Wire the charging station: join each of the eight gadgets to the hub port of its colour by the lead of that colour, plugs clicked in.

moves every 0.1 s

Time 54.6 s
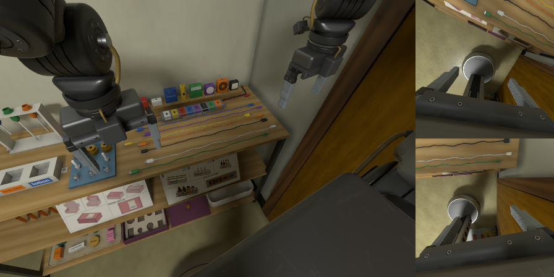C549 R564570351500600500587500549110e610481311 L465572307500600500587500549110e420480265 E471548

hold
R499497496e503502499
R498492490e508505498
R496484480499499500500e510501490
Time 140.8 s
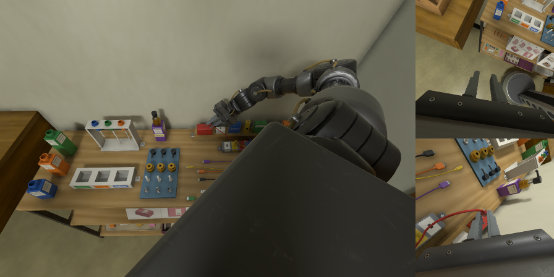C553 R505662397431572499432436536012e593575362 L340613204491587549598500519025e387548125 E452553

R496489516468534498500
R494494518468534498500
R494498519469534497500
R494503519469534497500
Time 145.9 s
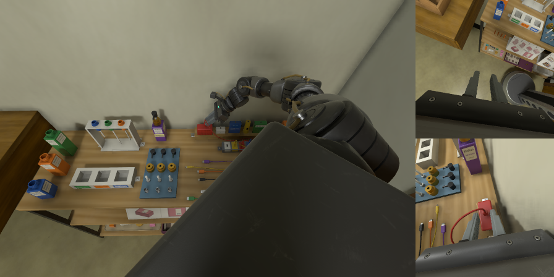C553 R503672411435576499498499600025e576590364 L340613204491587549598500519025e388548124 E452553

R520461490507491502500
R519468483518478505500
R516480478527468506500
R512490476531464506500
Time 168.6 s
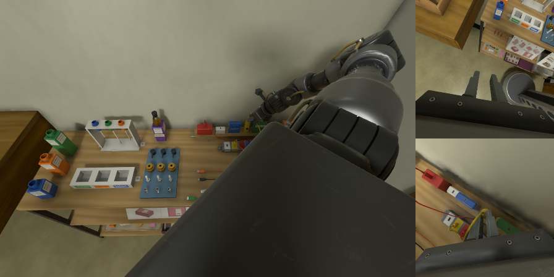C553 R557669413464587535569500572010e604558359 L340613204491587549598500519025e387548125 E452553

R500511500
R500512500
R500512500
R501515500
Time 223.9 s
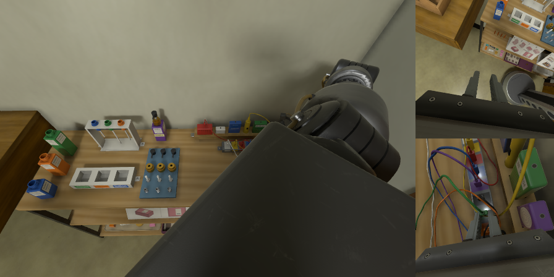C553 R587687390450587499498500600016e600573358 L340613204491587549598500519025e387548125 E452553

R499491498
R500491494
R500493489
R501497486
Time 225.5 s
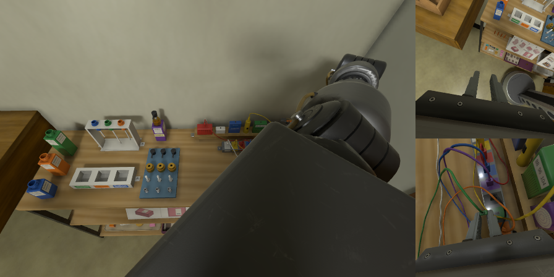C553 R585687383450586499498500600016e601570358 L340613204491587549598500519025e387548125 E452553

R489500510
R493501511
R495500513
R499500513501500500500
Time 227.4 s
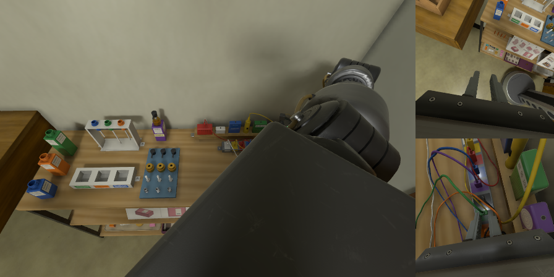C553 R586687390450587499498500600016e600573358 L340613204491587549598500519025e387548125 E452553

R490501503
R491500505
R492500508
R494500511500500500500
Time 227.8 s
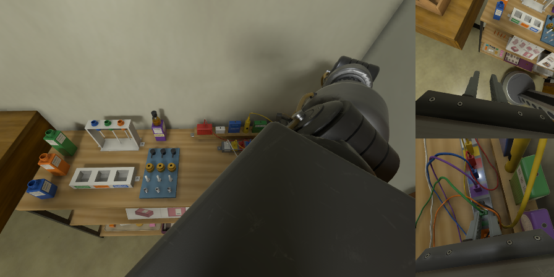C553 R584688391450587499498500600016e599572359 L340613204491587549598500519025e387548125 E452553

R496499512
R499499509
R500499504 L499501500
R502499500
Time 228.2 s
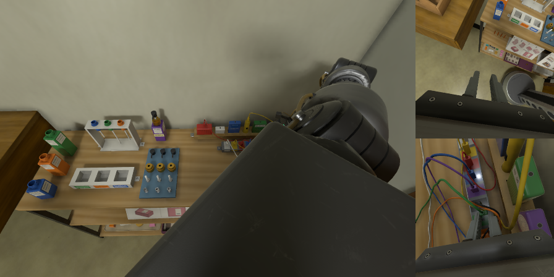C553 R583688393450587499499501600016e598574359 L340613204491587549598500519025e387548125 E452553

R503499497
R506498495 L500500501
R507498494 L500500501
R508499495
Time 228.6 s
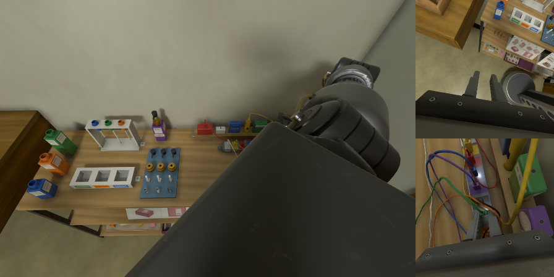C553 R586687391450587499498500600016e600573358 L340613204491587549598500519025e388548124 E452553

R507499497
hold
hold
hold
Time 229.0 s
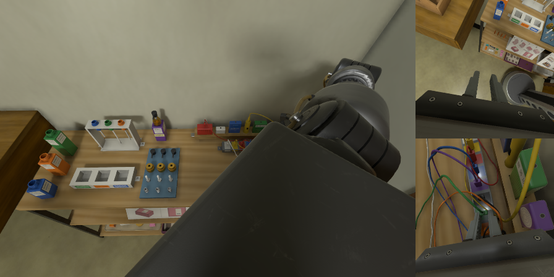C553 R588687390450587499498500600016e600573358 L340613204491587549598500519025e387548125 E452553

hold
hold
R500501499
hold
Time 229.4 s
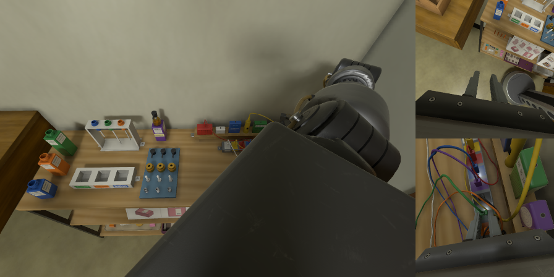C553 R588687390450587499498500600016e600573358 L340613204491587549598500519025e387548125 E452553

R500503499
R501505500
R500506500
R501507499
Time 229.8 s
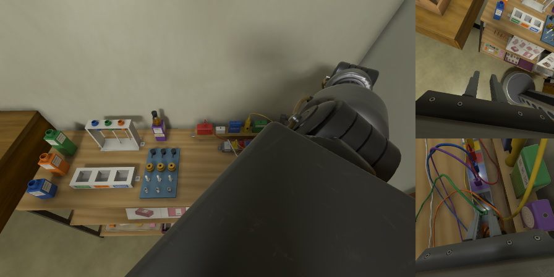C553 R588688390450586499498500600016e600575358 L340613204491587549598500519025e388548125 E452553

R501508499
R501510500
R501512500e494514499
R501513500
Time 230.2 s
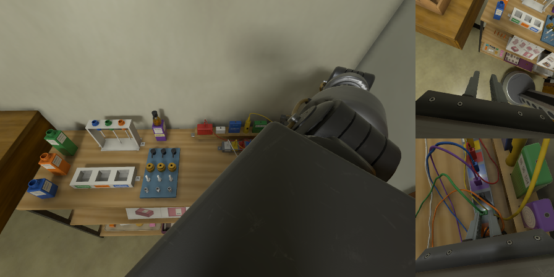C553 R588689391449586500498499600016e600578358 L340614204491587549598500519025e388548126 E452553

R501515500
R501517500
R501516500
R501502501500500499500
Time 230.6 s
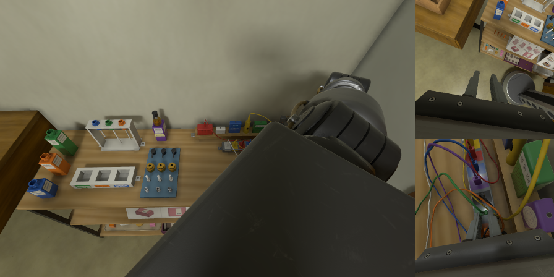C553 R588690391448586500498499600016e599581357 L340614205491586549598499519025e388548126 E452553

hold
L502498504
hold
hold
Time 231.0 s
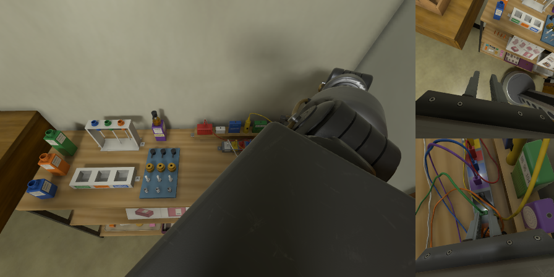C553 R588690390449586499498500600016e599579357 L340613204491587549598500519025e388548125 E452553

hold
R501500500499500499500
R501499500
R501498500
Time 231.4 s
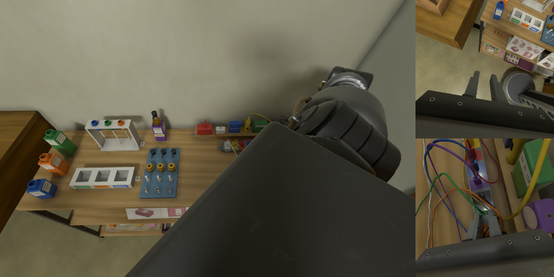C553 R588690390449586498498500600016e599578357 L340613204491587549598500519025e387548124 E452553

hold
hold
R500499499
hold
hold
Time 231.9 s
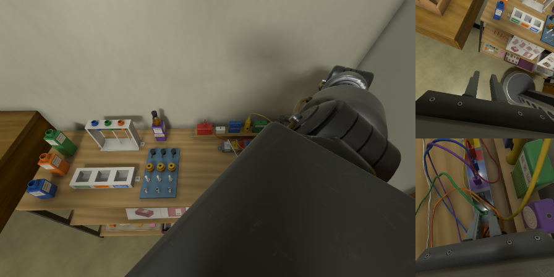C553 R588690390450586499498500600016e599577357 L340613204491587549598500519025e387548124 E452553

hold
R500500500500500500500
hold
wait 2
R500500500500500500510
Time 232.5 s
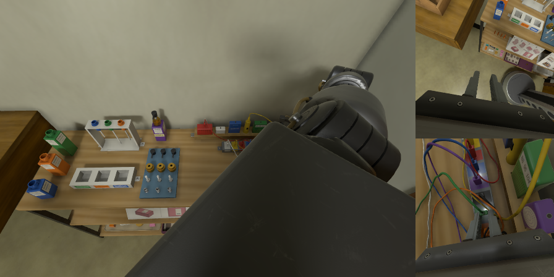C553 R588690390450587499498500600016e599577357 L340613204491587549598500519025e387548125 E452553

R500500500500500500509
hold
hold
hold
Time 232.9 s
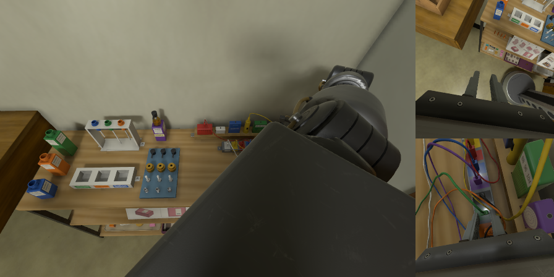C553 R588690390450587499498500600025e599577357 L340613204491587549598500519025e388548125 E452553

R502495500
R504487500
R506473500
R507460499
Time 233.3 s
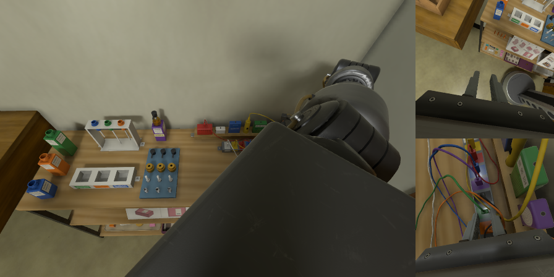C553 R589685389450587499498500600025e601571358 L340613204491587549598500519025e387548124 E452553

R500450492500500501500
R486446481499499502500
R468453470499496506500
R455463464499494510500
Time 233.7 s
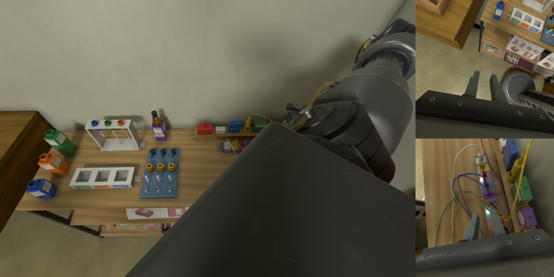C553 R584666383447585498496500600025e611548353 L340613204491587549598500519025e387548125 E452553

R447475462500492514500
R443483462500491517500
R442488461500491519500
R441489461500491519500
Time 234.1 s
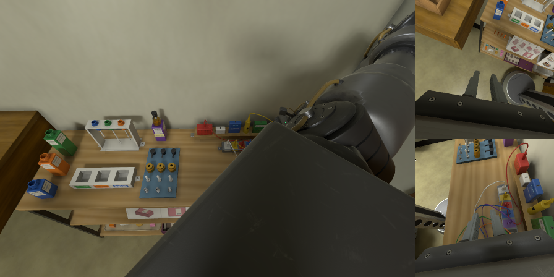C553 R562658368431572492485498599025e612545352 L340613204491587549598500519025e387548125 E452553

R442488461501491519500
R441488460502492520500
R443488461502493520500
R443488462502493520500
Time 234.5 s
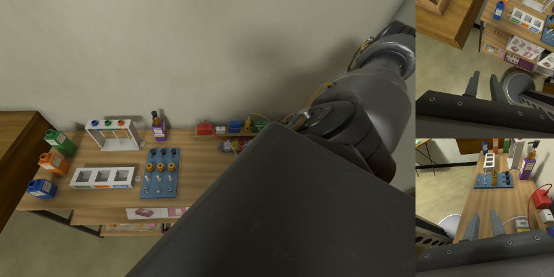C553 R539653352416552485476490597025e608552356 L340613204491587549598500519025e387548125 E452553

R443488461503494520500
R443488461503495520500
R445487461503495520500e473541512
R444487462503496520500
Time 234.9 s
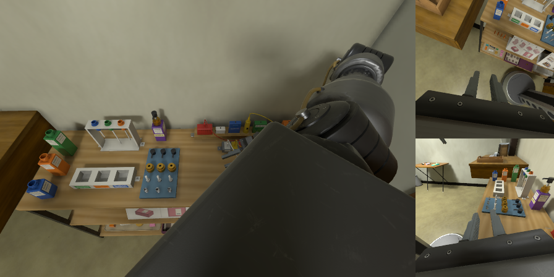C553 R519649339407531480473480594025e600567360 L340613204491587549598500519025e387548124 E452553

R444487463504497520500
R444487462504497520500
R446487462504498520500
R446487461504498520500e457553494
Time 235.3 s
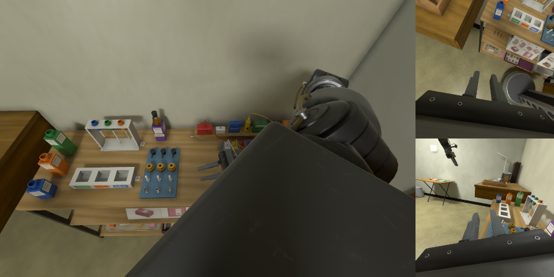C553 R494642322403503476476467591025e586586361 L340613204491587549598500519025e387548124 E452553

R446488462504499520500e453553490
R446487463504500520500e452552484
R447488463504501519500e453549479
R448488463503501518500e452545476
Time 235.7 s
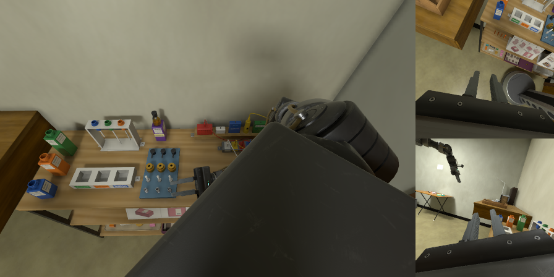C553 R475638308405480475485458589025e567607355 L340613204491587549598500519025e387548124 E452553

R453490467502501514500e455537476
R458491470502501510500e460529478
R466493476502501506500e468519483
R472495481501501503500e474514487
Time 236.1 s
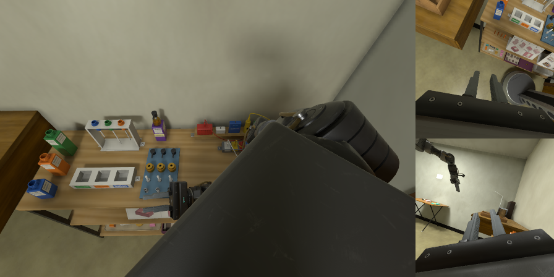C553 R455634294410463475495452588025e551620347 L340613204491587549598500519025e388548125 E452553

R480497487500500501500
R486498490
R492499494500500500500
hold
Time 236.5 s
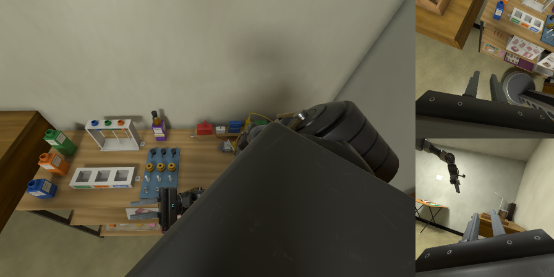C553 R449633290411462475496452588025e545622344 L340613204491587549598500519025e388548125 E452553

hold
hold
hold
hold
Re512503494
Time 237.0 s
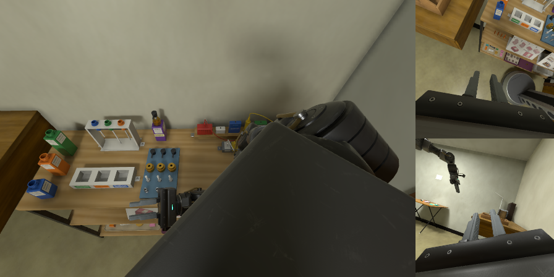C553 R448633290411462475496452588025e545622344 L340613204491587549598500519025e387548125 E452553

Re523507488
Re529509484
Re527509483
Re526509481
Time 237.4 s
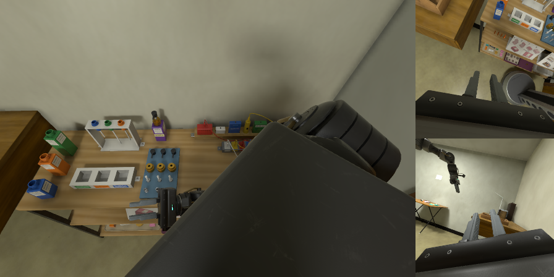C553 R448633290411462476496452588025e555625338 L340613204491587549598500519025e387548125 E452553

Re525509479
Re523509478
Re520509476
Re518509475
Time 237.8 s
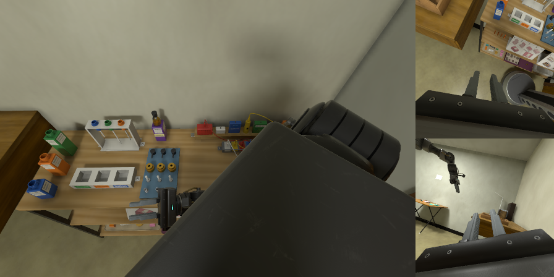C553 R448633290411462476496452588025e564629330 L340613204491587549598500519025e388548125 E452553

R500499500e517509473
Re515509471
Re512509470
Re510508470
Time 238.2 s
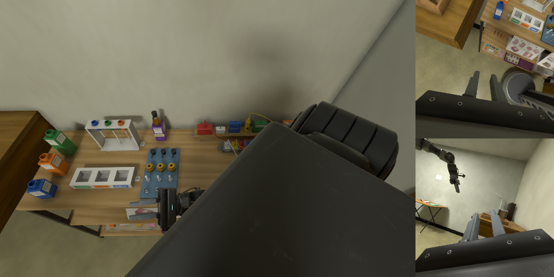C553 R448633290411462476496452588025e571632318 L340613204491587549598500519025e387548125 E452553

Re508508468
Re505507468
hold
hold
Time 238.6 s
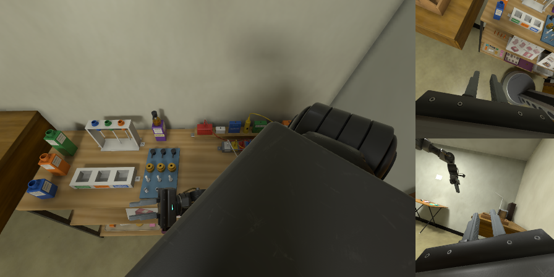C553 R448633290411462476496452588025e573635307 L340613204491587549598500519025e387548125 E452553

R500500501
hold
hold
hold
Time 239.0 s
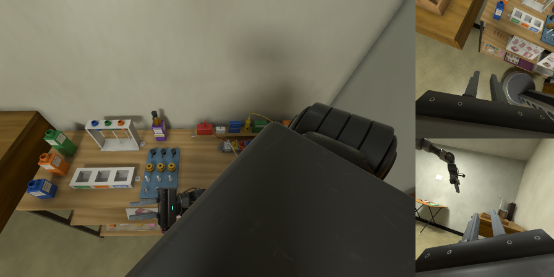C553 R448633290411462475496452588025e573635307 L340613204491587549598500519025e387548125 E452553

B498500496
B493500485
B486500471
L502499501 B479501457
